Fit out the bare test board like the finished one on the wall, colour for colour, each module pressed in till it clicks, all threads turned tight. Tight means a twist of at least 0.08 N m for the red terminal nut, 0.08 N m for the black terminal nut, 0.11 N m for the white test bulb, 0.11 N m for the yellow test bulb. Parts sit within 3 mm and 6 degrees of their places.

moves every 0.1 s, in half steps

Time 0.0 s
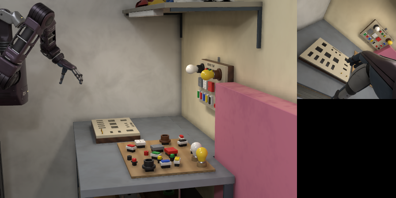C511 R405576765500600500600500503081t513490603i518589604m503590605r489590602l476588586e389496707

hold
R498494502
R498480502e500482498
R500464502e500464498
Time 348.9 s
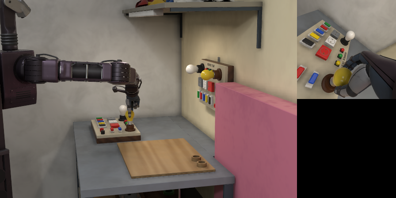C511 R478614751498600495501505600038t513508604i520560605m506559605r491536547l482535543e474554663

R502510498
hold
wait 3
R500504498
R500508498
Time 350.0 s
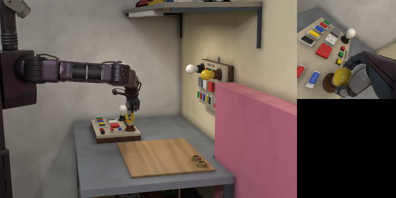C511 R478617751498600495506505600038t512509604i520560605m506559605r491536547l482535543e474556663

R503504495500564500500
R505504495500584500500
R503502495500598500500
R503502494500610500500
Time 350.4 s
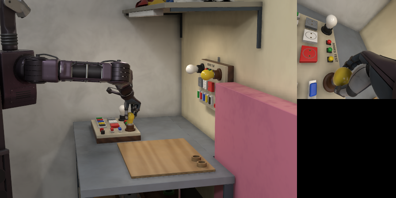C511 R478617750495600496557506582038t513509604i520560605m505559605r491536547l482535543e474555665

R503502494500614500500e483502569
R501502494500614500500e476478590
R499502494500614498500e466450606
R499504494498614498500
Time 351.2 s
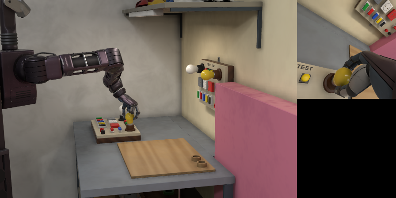C511 R479617749496600503597504476037t513509604i520559605m505558605r491536547l482535543e465544690

Rt501511499
Rt500505500i500498500m500497499
Rt499500500i500501500m500501500e488492518
R500498498499484504500t500498500i500502500m500503500e491480511
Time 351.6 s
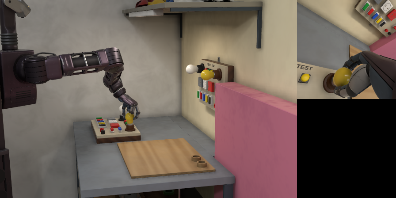C511 R479617749496600502597504476039t513507604i520559605m505559605r491536547l482535543e464543690

R496496501497458508500t500496500i500505500m500505500
R496492501498428512500t500491500i500514500m500515500r500499502l500499502
R500488498498406516500t500495500i500514500m500515500r500498503l500499503
R502488500496394517500t500501500i500509500m500510500r500498505l500498505
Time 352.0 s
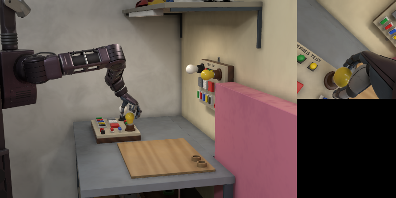C511 R478616750488599496597512521059t513501605i520572605m505572605r492535549l482534544e468540682

R502492502492390517500i500502500m500502500r500499503l500500503
R500498502490390515500t500503500r500500502l500500502e507506481
R500500502488392514500r500500502l501500501
R498502502485394510500r500499502l500500501
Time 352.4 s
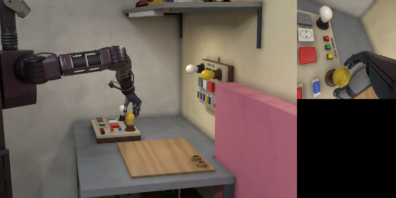C511 R478614750486597479553526581058t513504605i520574605m505575605r492534552l482534548e471541675

R496502503483392506500r500500502l500500501
R494502501484390502500r500500502l500500501
R492502497488386500500
R493502495492388499500e481522541
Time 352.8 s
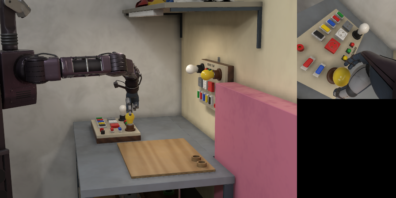C511 R478614750507593465482536591058t513504605i520574605m505575605r492534555l482533549e470548680

R495502493498388498500l501500501
R495502493500388498500e481508541
R495502491500388500500e479504541
R497500492500412500500l500499500e481494537
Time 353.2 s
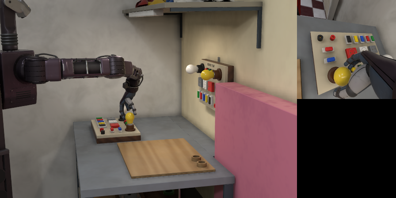C511 R477614750531593479422537551058t513504605i520574605m505575605r492534555l482533550e467551686

R499502494500456500500
hold
R499502496500498500500
hold
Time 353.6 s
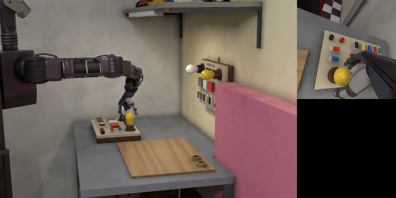C511 R477614750534593486414537534058t513504605i520574605m505575605r492534555l482533550e466550687

R500502498
hold
R500502498502502500500t500512500i500488500m500488500
R500502498502506498500
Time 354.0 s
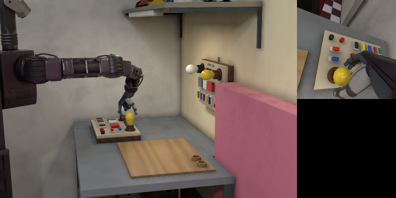C511 R477615750534593486414537535052t513507605i520571606m505572605r492534555l482533550e466550687

R500500498502508498500t500511500i500490500m500490500
R502500498500508500500t500502500i499500500m500500499
R502500498500508500500t500507498i499498499m500497498r500500498l500501498
R502502498500508500500t501514497i499494499m500493498l501500498
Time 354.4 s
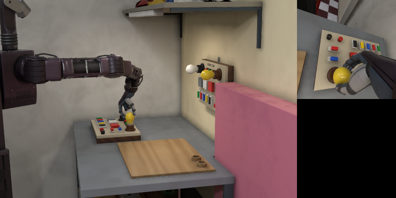C511 R477615750534593484416538539039t513515605i520566606m505566605r492533555l482533549e466550687

R500502498502520500500i499492498r500500497l501500498
R500502500502538500500t501516497i499489498m500489498l501500498
R502504502500562500500r500500498
R504506501500588500500t501517497r500500498l500500498e502484500
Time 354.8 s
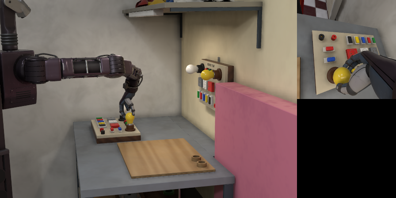C511 R477615750529593476429538560036t513515604i520564605m505564605r492533552l483533547e467550685

R506508501500606500500r500500498l500500498
R508508499502612500500t502518496i499491499r500500498
R510508499502612502500e500474498
R510508497502612502500i499492499m500492498r500501498l500501499e495464507
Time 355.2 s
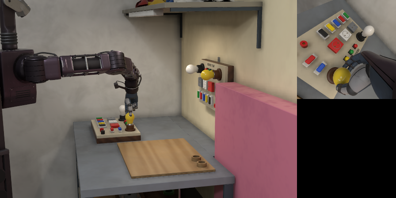C511 R478615751504593463492537592036t512514604i521563605m505563605r492533550l482533545e469545682

R507508495500612502500
R507508493500612500500e493482511
R507506491500612500500
R505506491500612500500r500501499l500501499e492496515
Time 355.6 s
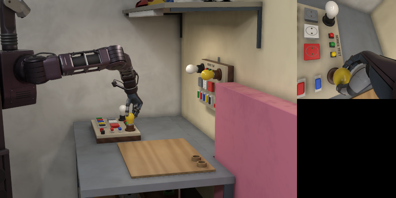C511 R478615750476593472560537571036t512514604i520563605m505563605r492534548l482534544e468540682

R503508492500614500500
R501508490500612500500
R501506490500614500500
R499508490500614500500t504520496r499501499e481496537
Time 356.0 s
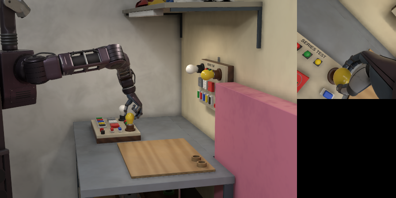C511 R479615750463593498593537506036t511514604i520563605m505563605r492535548l482535543e467540684

R497508490500612500500e479496537
R495508491500612502500t505519497e476494544
R493508493500612502500e476500544
R493506493498612502500e477508541
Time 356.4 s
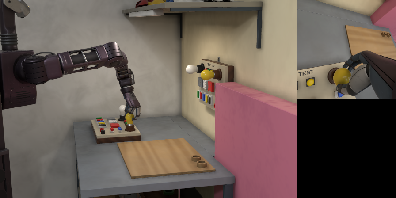C511 R479616749473593526569538438036t511514604i520563605m505563605r491536547l482535543e464538690

R493508495498590500500t505519496
R496508499498546500500
hold
hold
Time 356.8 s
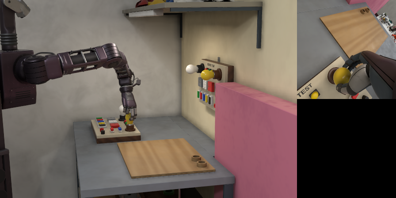C511 R478616749485593534539537416036t512515604i520563605m505563605r491536547l482535543e463539692

R500506500500496502500t504514497i499494499m500494499
R500506500500488502500t501505500i500498500m500498500
R502506502500470500500t500499500i500501500m500501500
R502504502500448500500t500497500i500503500m500503500
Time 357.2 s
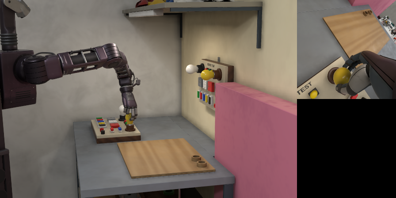C511 R478616749482593533546537420038t512513604i520564605m505564605r491536547l482535543e463539692

R503500504500420500500t500495500i500505500m500505500
R505494503500396500500t500490500i500509500m500510500r500500503l501498502e503486492
R504494501500384500500t500493500m501508500r500499503l501498503
R502498502500382500500i500504500m501504500r500498506l500499505
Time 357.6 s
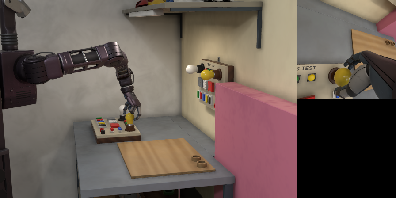C511 R478615750466593514586537466056t512505604i521573605m505574605r491535549l482533545e465538688

R501502504500380500500r500500503l500499504
R499502504500382500500i499500500r500500503
R497502505500382500500
R496500503500382500500r500500502l500500501
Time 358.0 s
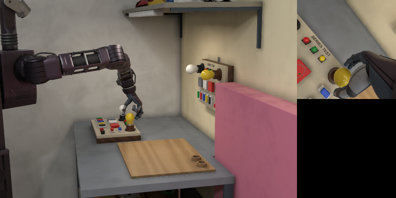C511 R478615750467593483583537542057t512504604i520574605m506574605r491534553l482532549e468541682

R496502501500382500500
R494502501500380500500l500500501
R494502499500380500500e497524508
R492502499500380500500r500499501
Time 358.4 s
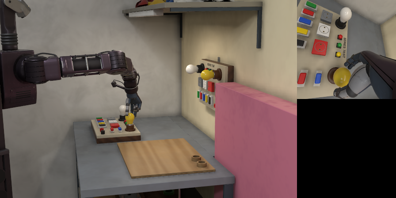C511 R478615750491593464523538590057t512504604i520574605m506574605r491535555l482532550e470546680

R492502497500380500500
R491502495500380500500e488518528
R495500493500380500500e482510535
R497500492500382498500e481508537
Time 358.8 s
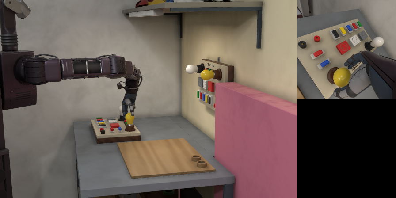C511 R477615750521593469448538577057t512504604i520574605m506574605r491534555l482532550e468550683

R495502491500382500500e479506541
R495504491500388500500e477490541
R499500494502426500500e482480535
hold
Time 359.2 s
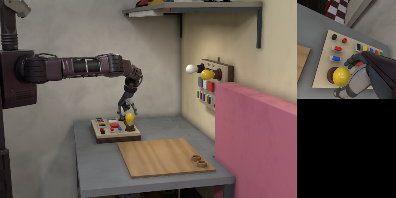C511 R477615750536593491410537524057t512504604i520574605m506574605r491534555l482532550e466549688

hold
R501500496500500500500
hold
Rt500507500i500494500m500494500
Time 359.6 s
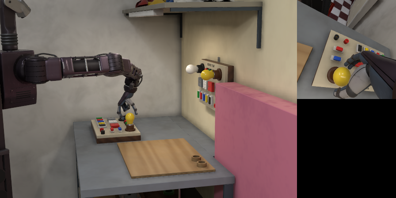C511 R477615750537593492410538522057t512505604i520574605m506574605r491534555l482532550e466549689

R499502496498502500500t500513500i500488500m500488500
R499500496498506500500t500508500i500492500m500491500
R499500496500508500500t500505500i500498500m500498500
R502500498500508500500t501509499i500497499m500498499r500500498l501501498
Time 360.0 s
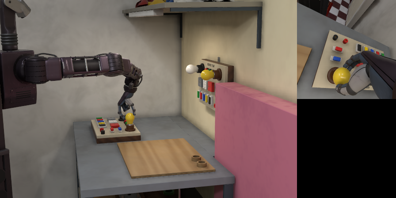C511 R477615750536593490411538525040t512514605i520567605m506566605r491534555l482532550e465549689

R502500498500508500500t501515497i499493499m499494498
R500502498500512500500i499492499m499493498r500500497
R500502498502528500500t501516497i499489499m500489498l501500498
R500504500502548500500r500500498
